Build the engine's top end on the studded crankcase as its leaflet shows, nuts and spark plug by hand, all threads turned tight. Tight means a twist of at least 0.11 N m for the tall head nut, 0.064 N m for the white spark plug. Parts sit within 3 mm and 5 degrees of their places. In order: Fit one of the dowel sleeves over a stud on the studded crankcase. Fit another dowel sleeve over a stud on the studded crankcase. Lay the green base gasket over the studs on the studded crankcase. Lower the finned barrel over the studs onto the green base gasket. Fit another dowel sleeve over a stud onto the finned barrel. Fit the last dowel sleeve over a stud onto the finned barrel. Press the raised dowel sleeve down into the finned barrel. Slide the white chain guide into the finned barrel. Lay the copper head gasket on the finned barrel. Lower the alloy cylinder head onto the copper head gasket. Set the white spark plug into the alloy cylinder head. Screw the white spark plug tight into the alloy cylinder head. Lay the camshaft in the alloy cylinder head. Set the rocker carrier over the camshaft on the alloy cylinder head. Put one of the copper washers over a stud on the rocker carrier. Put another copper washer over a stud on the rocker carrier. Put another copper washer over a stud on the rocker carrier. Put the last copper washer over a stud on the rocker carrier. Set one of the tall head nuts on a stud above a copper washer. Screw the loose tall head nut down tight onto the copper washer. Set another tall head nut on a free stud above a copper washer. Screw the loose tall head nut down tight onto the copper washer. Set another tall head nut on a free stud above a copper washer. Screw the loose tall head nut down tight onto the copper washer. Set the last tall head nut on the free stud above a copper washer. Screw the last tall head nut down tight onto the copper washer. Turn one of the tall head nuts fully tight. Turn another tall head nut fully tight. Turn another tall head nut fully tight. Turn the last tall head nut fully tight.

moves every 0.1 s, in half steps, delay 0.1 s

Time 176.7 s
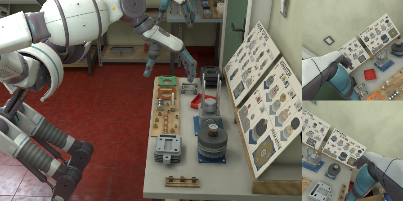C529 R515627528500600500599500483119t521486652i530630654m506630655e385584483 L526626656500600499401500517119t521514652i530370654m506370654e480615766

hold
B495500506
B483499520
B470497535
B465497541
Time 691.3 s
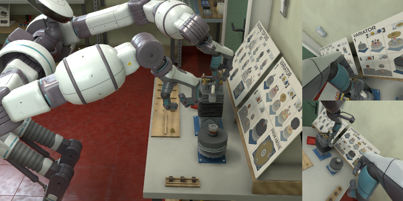C529 R524649507499600500596501529009t524537633i526579635m509554593e396627470 L569660584504600502415505448002t521459653i525428655m509444586e491614672

Lt497489498i504510497
Lt497488498i504511497
Lt498487498i503511497
Lt499487498i503511498
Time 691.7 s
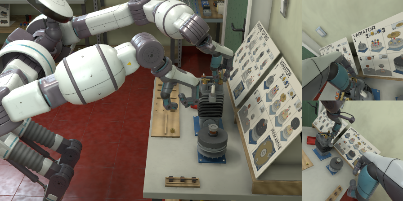C529 R524649507499600500596501529009t524537633i526579635m509554593e396627470 L569660584504600502415505448000t515457654i531430655m509444586e491614672

Lt501487498i501511498
Lt497496499i503502500
Lt495499499i504498499
Lt496500499i504497499
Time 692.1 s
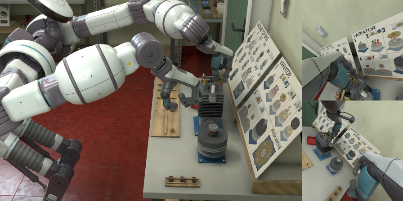C529 R524649507499600500596501529009t524537633i526579635m509554593e396627470 L569660584504600502415505448000t510454653i535434656m509444586e491614672

Lt500503500i500494500
Lt507507500i494492500
Lt513508500i489492500
Lt514506500i488495500
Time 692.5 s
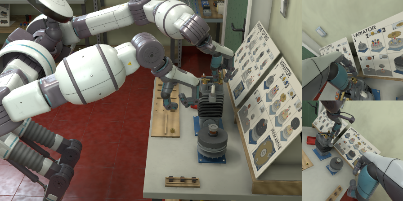C529 R524649507499600500596501529009t524537633i526579635m509554593e396627470 L569660584504600502415505448003t511458653i534427655m509444586e491614672

Lt509500499i492501500
Lt504494499i497507499
Lt502489498i501511498
Lt499490498i501511498
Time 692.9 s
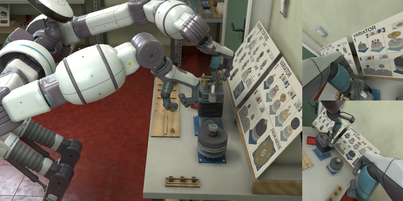C529 R524649507499600500596501529009t524537633i526579635m509554593e396627470 L569660584504600502415505448004t523460653i524427655m509444586e491614672

Li502510498
Lt498491498
Lt498490498i504510497
Lt497489498i504510497
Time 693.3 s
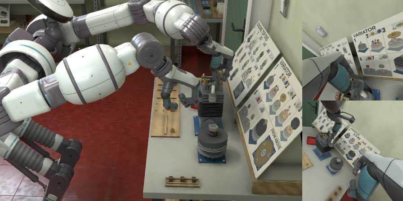C529 R524649507499600500596501529009t524537633i526579635m509554593e396627470 L569660584505600502415505448002t521459653i525428655m509444586e491614672

Lt497488498i505510497
Lt497487498i504511497
Lt498487498i503511497
Lt500487498i501511497
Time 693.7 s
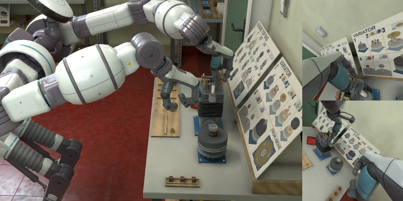C529 R524649507499600500596501529009t524537633i526579635m509554593e396627470 L569660584504600502415505448000t514456653i532431655m509444586e491614672

Lt497496499i502502500
Lt497498499i504500500
Lt496500500i505498500
Lt498502500i502496500
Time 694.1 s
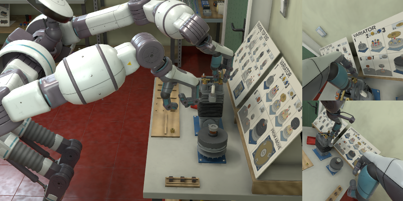C529 R524649507499600500596501529009t524537633i526579635m509554593e396627470 L569660584504600502415505448000t509454653i536433655m509444586e491614672

Lt504505500i496493500
Lt511507500i490492500
Lt514507500i488494500
Lt511503500i491498500
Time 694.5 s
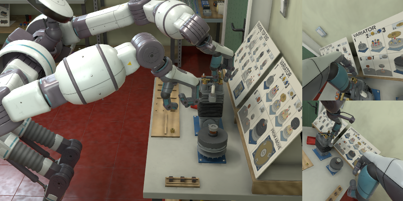C529 R524649507499600500596501529009t524537633i526579635m509554593e396627470 L569660584504600502415505448005t514460653i531425655m509444586e491614672

Lt506496499i496504499
Lt503491498i500509498
Lt502489498i501511498
Lt499490498i501510498
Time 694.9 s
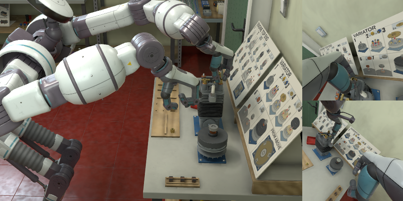C529 R524649507499600500596501529009t524537633i526579635m509554593e396627470 L569660584504600502415505448003t523459653i525427655m509444586e491614672

Lt498491498
Lt497490498i503510498
Lt497489497i504510497
Lt497488498i505511497
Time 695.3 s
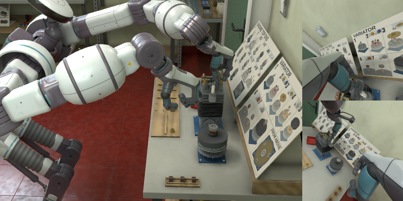C529 R524649507499600500596501529009t524537633i526579635m509554593e396627470 L569660584505600502415505448002t520459653i526428656m509444586e491614672

Lt497488498i504511497
Lt498487498i503511497
Lt499487498i502511497
Lt501487498
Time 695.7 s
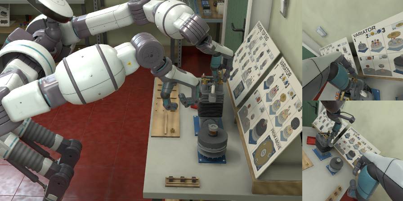C529 R524649507499600500596501529009t524537633i526579635m509554593e396627470 L569660584504600502415505448000t513456654i532432655m509444586e491614672

Lt496497499i503501500
Lt495499499i505498500
Lt497501499i504497500
Lt502504500i500494500
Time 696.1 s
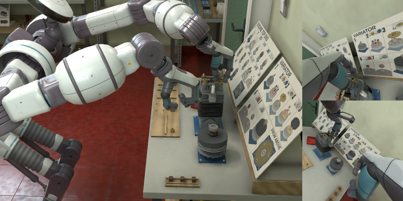C529 R524649507499600500596501529009t524537633i526579635m509554593e396627470 L569660584504600502415505448000t508454653i537433655m509444586e491614672

Lt508507500i492492500
Lt513508500i487493500
Lt513504500i489496500
Lt509499500i494502500
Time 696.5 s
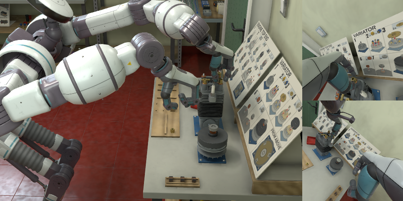C529 R524649507499600500596501529009t524537633i526579635m509554593e396627470 L569660584504600502415505448007t517461653i528425655m509444586e491614672

Lt504493499i499507499
Lt502489498i501511498
Lt499490498i501510498
Lt498491498
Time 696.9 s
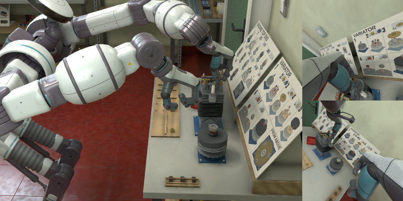C529 R524649507499600500596501529009t524537633i526579635m509554593e396627470 L569660584504600502415505448003t523459653i524428655m509444586e491614672

Lt497491498i502510497
Lt497490498i504510497
Lt497489498i505510497
Lt497488498i505511497
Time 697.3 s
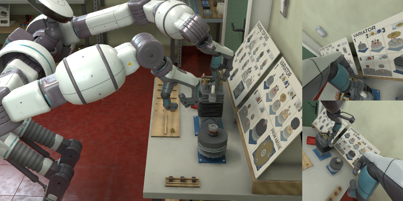C529 R524649507499600500596501529009t524537633i526579635m509554593e396627470 L569660584504600502415505448002t519458653i527429655m509444586e491614672

Lt497487498
Lt498487498i502511498
Lt500487498i501511498
Lt497496499i503502500
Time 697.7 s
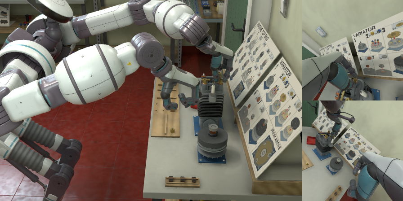C529 R524649507499600500596501529009t524537633i526579635m509554593e396627470 L569660584504600502415505448000t512455654i533432656m509444586e491614672

Lt496498499i505499499
Lt496500499i505498499
Lt499503500i501495500
Lt506506500i495493500
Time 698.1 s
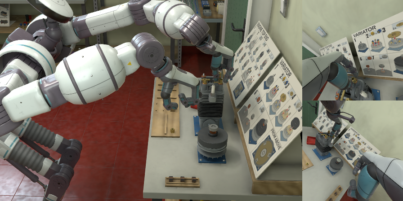C529 R524649507499600500596501529009t524537633i526579635m509554593e396627470 L569660584504600502415505448000t507454653i538433655m509444586e491614672

Lt512508500i489492500
Lt514506500i488494500
Lt510501500i491499500
Lt505495499i496505499
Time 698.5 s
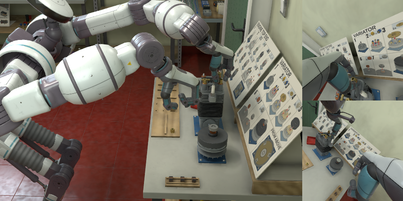C529 R524649507499600500596501529009t524537633i526579635m509554593e396627470 L569660584504600502415505448008t520462653i526424655m509444586e491614672

Lt502490498i500510498
Lt501489498i501511498
Lt499490498i502510498
Lt498491498
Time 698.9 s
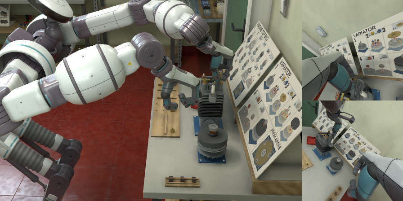C529 R524649507499600500596501529009t524537633i526579635m509554593e396627470 L569660584504600502415505448003t523459653i524428655m509444586e491614672

L500502500t497490497i504510497
Lt496489497i504510497
Lt497488498i505511497
Lt498488498
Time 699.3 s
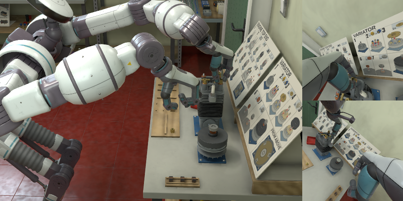C529 R524649507499600500596501529009t524537633i526579635m509554593e396627470 L569660584505600502415505448001t518458653i528429655m509444586e491614672

Lt499487498i503511497
Lt500487498i502511498
Lt501487498
Lt496497500i503500500
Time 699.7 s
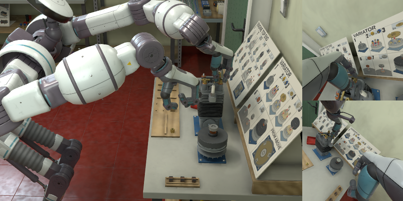C529 R524648507499600500596501529009t524537633i526579635m509554593e396627470 L569660584504600502415505448000t512455654i535434655m509444586e491614672

Lt495499499i504497499
Lt497502500i503496500
Lt503505499i498493500
Lt509508500i491492500
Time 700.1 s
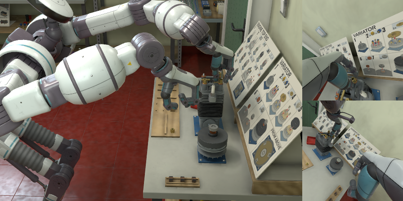C529 R524649507499600500596501529009t524537633i526579635m509554593e396627470 L569660584504600502415505448000t508456653i537430655m509444586e491615672

Lt514507500i488493500
Lt512504500i490497500
Lt508497499i495503499
Lt503492499i499509499
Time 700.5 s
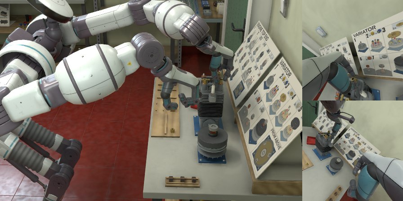C529 R524649507499600500596501529009t524537633i526579635m509554593e396627470 L569660584504600502415505448008t522462653i525424655m509444586e491615672

Lt501489498i501511498
Lt498490498i501510498
hold
Lt498490498i503510498
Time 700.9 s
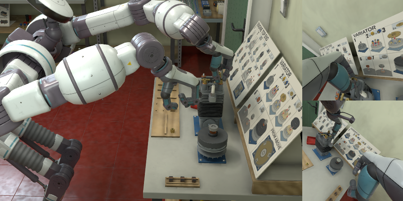C529 R524649507499600500596501529009t524537633i526579635m509554593e396627470 L569660584504600502415505448002t522459653i524428655m509444586e491614672

Lt497490498i504510498
Lt497489498i505510497
Lt496488498i504511497
Lt497487498i503511497
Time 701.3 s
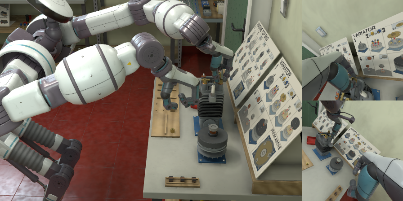C529 R524649507499600500596501529009t524537633i526579635m509554593e396627470 L569660584505600502415505448001t518458654i529430655m509444586e491614672

Lt499487498i502511497
Lt501487498
Lt497496499i503502500
Lt495499499i505499500
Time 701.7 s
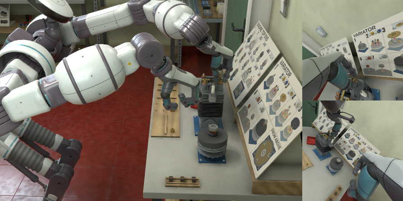C529 R524649507499600500596501529009t524537633i526579635m509554593e396627470 L569660584504600502415505448000t511455654i534433655m509444586e491614672

Lt496500499i505498500
Lt500503500i500495500
Lt507507500i494492500
Lt513508500i488492500
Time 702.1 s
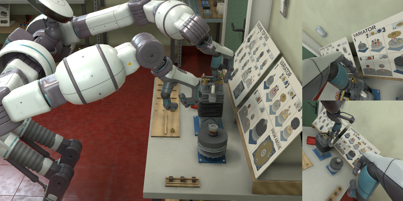C529 R524649507499600500596501529009t524537633i526579635m509554593e396627470 L569660584504600502415505448000t508456653i537430655m509444586e491615672

Lt514506500i488495500
Lt509500499i492500499
Lt504494499i498507499
Lt502489498i501511498
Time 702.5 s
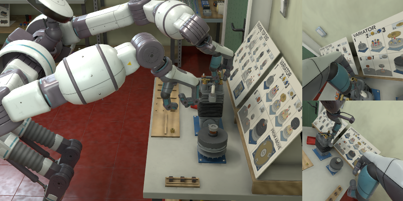C529 R524649507499600500596501529009t524537633i526579635m509554593e396627470 L569660584504600502415505448007t522461653i524425655m509444586e491615672

Lt499490498i502511498
hold
Lt498491498
Lt497490498i503510497
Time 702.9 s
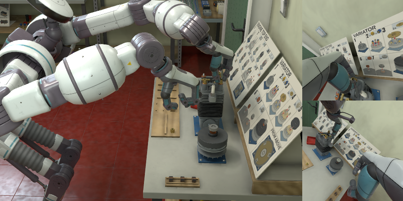C529 R524649507499600500596501529009t524537633i526579635m509554593e396627470 L569660584504600502415505448003t522459653i525428655m509444586e491615672

Lt497489498i504510497
Lt497488498i505511497
Lt497487498i504511497
Li503511497
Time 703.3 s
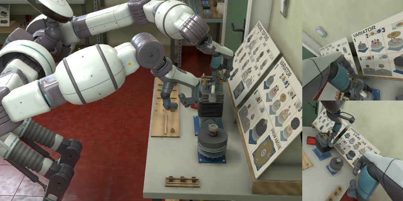C529 R524649507499600500596501529009t524537633i526579635m509554593e396627470 L569660584504600502415505448000t516457653i530430655m509444586e491614672

Lt500487498i501511497
Lt497496499i503503500
Lt496498499i504500500
Lt496500500i505498500
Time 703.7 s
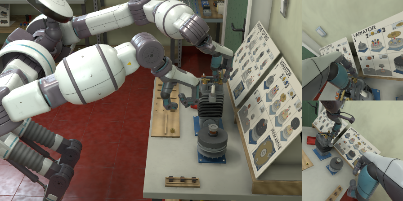C529 R524649507499600500596501529009t524537633i526579635m509554593e396627470 L569660584504600502415505448000t510454653i535434655m509444586e491614672

Lt499502500i502496500
Lt504505500i496493500
Lt511508500i490492500
Lt514507500i488494500
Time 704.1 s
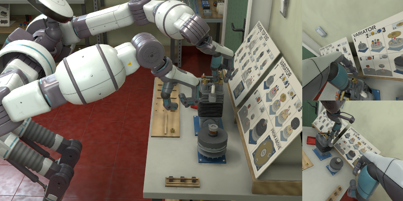C529 R524649507499600500596501529009t524537633i526579635m509554593e396627470 L569660584504600502415505448003t512459653i533427655m509444586e491615672

Lt511503500i491498500
Lt506496499i496504499
Lt502490498i499509498
Lt501489498i501511498
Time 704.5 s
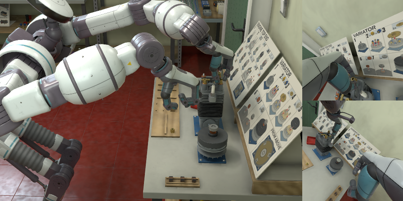C529 R524649507499600500596501529009t524537633i526579635m509554593e396627470 L569660584504600502415505448005t523460653i524426655m509444586e491615672

Lt499490498i501510498
Lt498491498i502510498
Lt497490498i503510498
Lt497489498i505510497
